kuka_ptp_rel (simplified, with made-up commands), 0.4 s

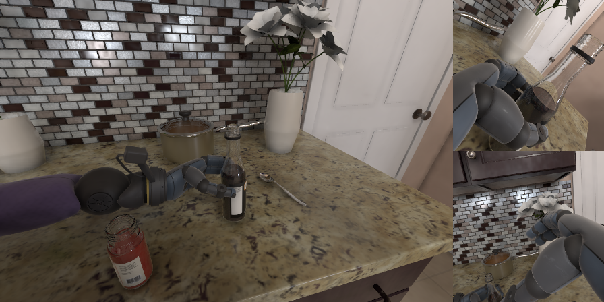R joints 48 42 -34 128 -109 47 -125, 423 -62 328, -9 85 -52, 88 31 36, 83, tips 17 -11 104, 26 92 107, 7 92 107. L joints 4 46 -28 112 46 -7 76, 462 182 83, 28 -94 -21, -96 -29 0, 39, tips 17 -13 106, 26 -68 106, 7 -68 106. Torso joints 428. Camera 223 48 275, 77 47 -43, 52 -86 0

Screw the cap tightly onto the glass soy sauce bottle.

L: PTP_REL {A1 0.98, A2 -0.36, A3 -1.73, A4 -0.84, A5 0.19, A6 0.70, A7 -0.54}
L: GRIP(24.1)
